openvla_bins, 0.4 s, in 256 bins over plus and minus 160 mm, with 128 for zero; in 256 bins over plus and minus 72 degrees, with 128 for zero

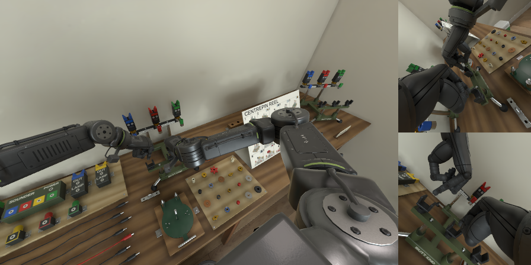R -119 79 609, -20 50 84, -55 -77 33, 0, tips 18 37 68, 15 39 104, 5 37 63, -8 34 56, -19 32 50. L -198 96 572, 0 73 69, -83 38 -41, 0, tips 18 -37 68, 15 -40 105, 5 -37 62, -9 -33 55, -19 -33 50. Base. Head -30 43. Camera 1475, 0 -73 -69

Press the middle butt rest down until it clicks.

130 132 132 128 128 128 0 128 128 128 128 128 128 128 128 128 128 128 128 128 128 128 128 128 128 128 128 128 0 128 128 128 128 128 128 128 128 128 128 128 128 128 128 128 128 128 128 128 128
